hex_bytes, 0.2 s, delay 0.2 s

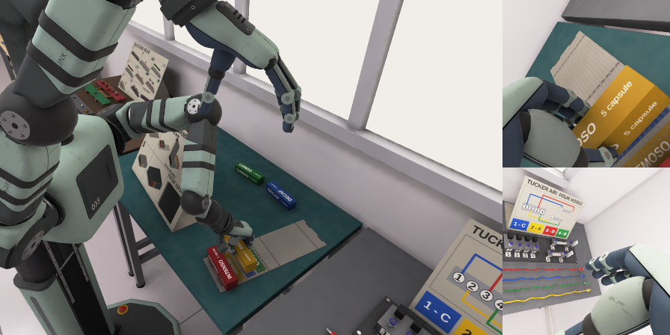R 3 167 342, 0 100 0, 99 0 -14, 81, tips 13 -10 103, 18 89 104, 3 90 105, -11 90 102. L 13 763 639, 0 100 0, -88 0 -47, 30, tips 14 -15 105, 17 -58 106, 4 -58 105, -10 -58 103. Base. Camera 1689, 3 59 81, 100 -6 0

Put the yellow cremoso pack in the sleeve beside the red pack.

80C8047FF8008008000008008008008008008008008008008008008007FE7FB81A800800800CE0800800800800800800800800800800800800800800800
